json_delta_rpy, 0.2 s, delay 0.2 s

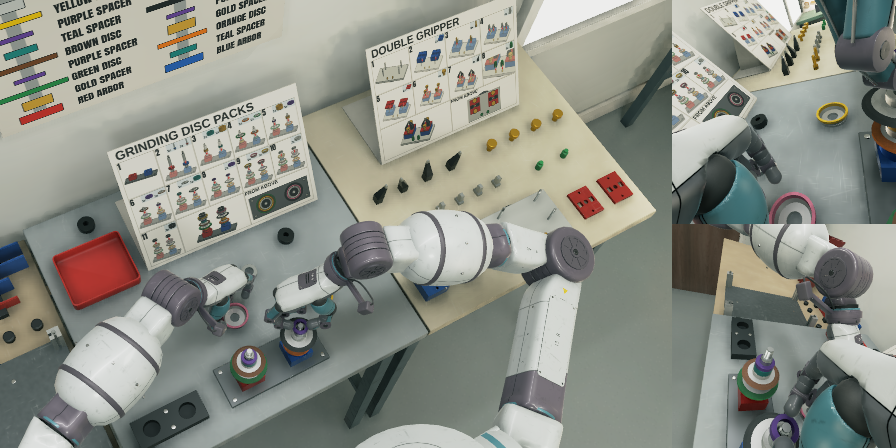R 561 -58 147, -19 3 -98, 50 86 -6, 13, tips 25 34 134, 26 79 136, 9 56 79. L 689 20 45, -15 -9 -98, -50 87 0, 41, tips 20 -16 147, 22 -101 148, 9 -55 93. Base. Camera 86 334 1676, 36 -33 -87, -50 -86 11

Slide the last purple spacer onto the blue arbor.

{"right": {"position": {"x": 0.2, "y": -0.4, "z": -8.2}, "grip": 0.00}, "left": {"position": {"x": -0.2, "y": 0.4, "z": -7.7}, "thumb": {"thumb_x": 0.4, "thumb_y": 1.3, "thumb_z": -0.5}}}
